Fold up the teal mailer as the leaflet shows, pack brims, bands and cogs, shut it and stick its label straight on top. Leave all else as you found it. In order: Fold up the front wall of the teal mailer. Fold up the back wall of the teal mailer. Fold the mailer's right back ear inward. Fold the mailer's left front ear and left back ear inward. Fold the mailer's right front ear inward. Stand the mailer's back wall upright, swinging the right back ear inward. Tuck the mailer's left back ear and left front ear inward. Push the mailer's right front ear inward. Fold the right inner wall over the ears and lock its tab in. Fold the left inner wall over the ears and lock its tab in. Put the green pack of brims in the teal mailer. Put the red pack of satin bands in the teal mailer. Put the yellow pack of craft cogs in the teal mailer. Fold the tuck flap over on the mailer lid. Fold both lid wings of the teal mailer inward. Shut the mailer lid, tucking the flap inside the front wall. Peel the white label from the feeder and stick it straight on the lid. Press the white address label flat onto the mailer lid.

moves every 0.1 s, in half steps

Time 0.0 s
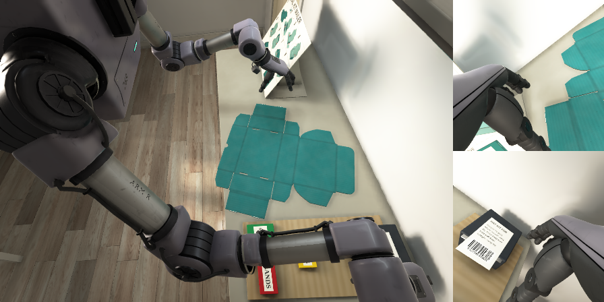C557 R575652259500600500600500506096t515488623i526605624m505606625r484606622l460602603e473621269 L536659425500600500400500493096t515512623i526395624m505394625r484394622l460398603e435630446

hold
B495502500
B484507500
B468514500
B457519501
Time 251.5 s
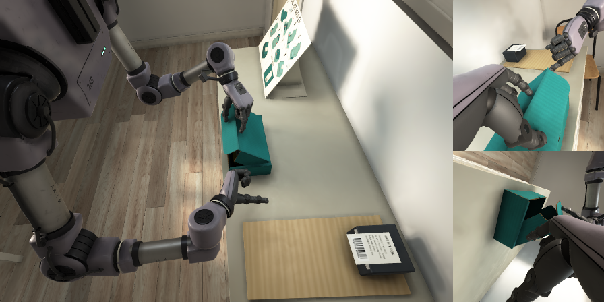C557 R510659321586541529463512592071t515488623i526603625m505544574r489540566l473538559e400635270 L494651375484594471427508567043t515493625i524414626m505457573r489459564l473462559e415643415

R568494525505510555500
R559508545504510554500
R554518555505510555500
R555520558505510555500
R556520556505508555500
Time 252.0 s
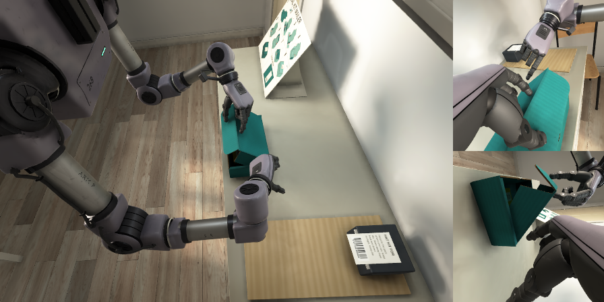C557 R525663333560576525471492595071t515488623i526603625m505544574r489540566l473538559e427638284 L494651375484594471427508568043t515493625i524414626m505457573r489459564l473462559e415643415

R554518555504508554500
R554518555504510554500
R552520559504510554500
R537526568505508551500
R519530579503508546500
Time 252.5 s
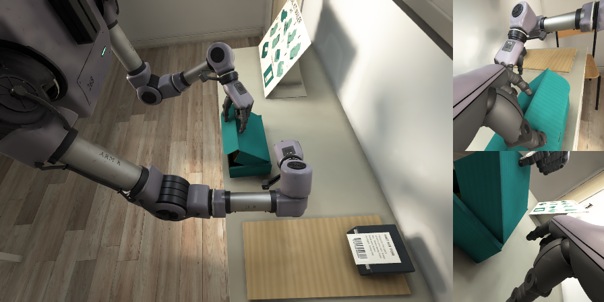C557 R535669347524594525483479596071t515488623i526603625m505544574r489540566l473538559e453631301 L494651375484594471427508568043t516493625i524414626m505457573r489459564l473462559e415643415

R498538590502508543500
R488540593503508541500
R485542594504506539500
R486540588504506535500
R491526558501504522500
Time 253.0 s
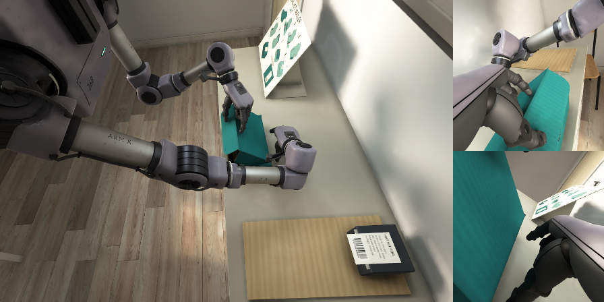C557 R531680373488596527499473596071t515488623i526603625m505544574r489540566l473538559e466621316 L494651375484594471427508568043t516493625i524414626m505457573r489459564l473462559e415643415

hold
hold
R499500497
hold
R497502501 L499502502498500499500
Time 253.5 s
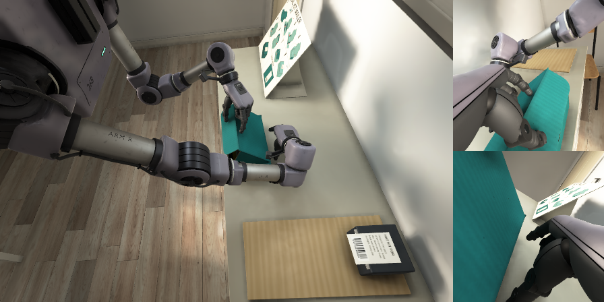C557 R531680373487595527500473596071t515488623i526603625m505544574r489540566l473538559e468620318 L494651375484594471427508568043t515493625i524414626m505457573r489459564l473462559e415643415

R492506503500502500500 L495506511495504496500
R483508508 L491512520493506492500
R478510510502504501500 L487522518487510485500
R479512508 L489532510482510481500t499500500
R487508505500502500500 L494536504485508475500
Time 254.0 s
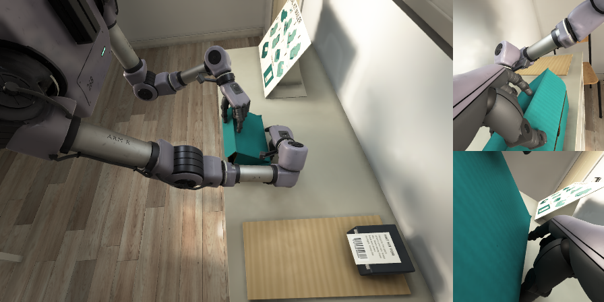C557 R526683375487595528502472596071t515488623i526603625m505544574r489540566l473538559e463624318 L492656378492592463433523571042t516492625i524414626m505457573r489459564l473462559e409644422

L498536504492504474500
R500500500 L504536502502498472500
L504536500511494472500
L502532496510494478500
Ri500503499 L496530498507496485500
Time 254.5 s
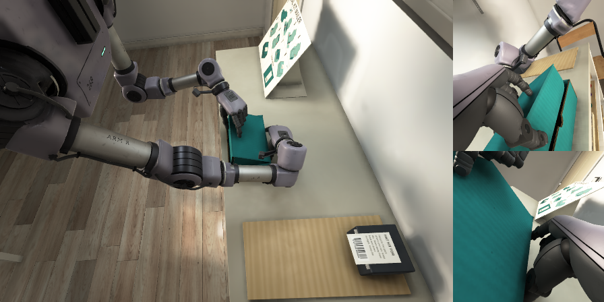C557 R526683375488595527503473596071t515488623i526603625m505544574r489540566l473538559e462625319 L493664378512593466437534570044t517494625i524414626m505457573r489459564l473462559e399645421

L488530497505496489500
Ri500503499 L484528497508496493500
L487518499506496496500
Ri500502499
hold
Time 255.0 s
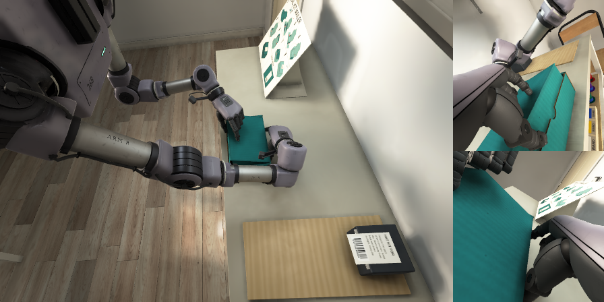C557 R526683375488595527503473596071t515488623i526604625m505544574r489540566l473538559e462625319 L491668378517594470437534570044t516494625i524413626m505457573r489459564l473462559e392644418

hold
R513480501 L496500498509498509500
R522460499 L493500497517496515500
R526442486 L493506497514496513500t499503500i500499500
R515438472i500503499 L489516499504500506500t500504500i500498500m500500501r500501502l500501501
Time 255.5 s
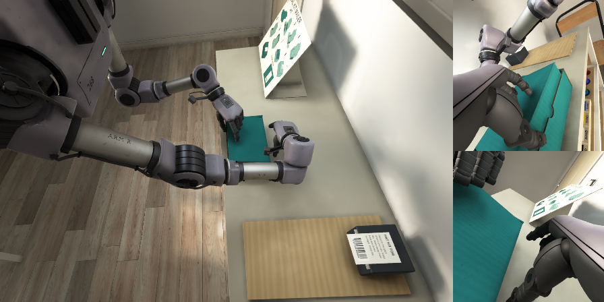C557 R530674373488595527502473596071t515488623i526603625m505544574r489540566l473538559e464623318 L490668378511597477433524570045t515494625i524411626m505457573r489459565l473462559e393644415

R510436465i500502499 L486528502495504497500i500497500
R510438465 L486532502490508493500
R506460478 L490528502492506494500
L496520500i500502500
L498516499
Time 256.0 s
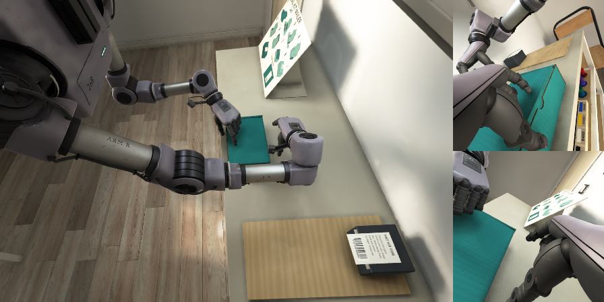C557 R532664368488595527502473596070t515488623i525600626m505544574r489540566l473538559e464623315 L488674378513595472437530571050t515497625i525408625m505457574r489460566l473463560e390644418

L498514499i500504501
L500508500500502500500
hold
L500504500500500500500i500504500
Li500505500
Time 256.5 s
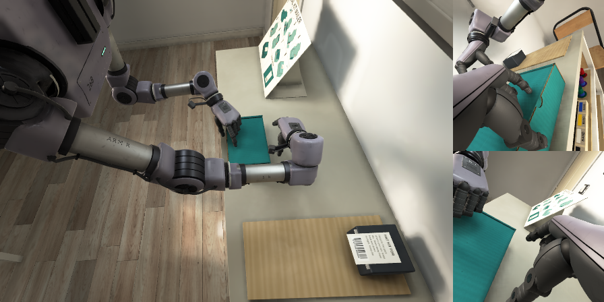C557 R532664368488595527502473596070t515488623i525600626m505544574r489540566l473538559e464623315 L488675378514595471437531571049t515497625i525409626m505457574r489460566l473463560e390644418

L497504501
R500500500
Rm500500501
Rm500501512 Li499505500
Ri501505498m500513534 Li499506500
Rm500543546
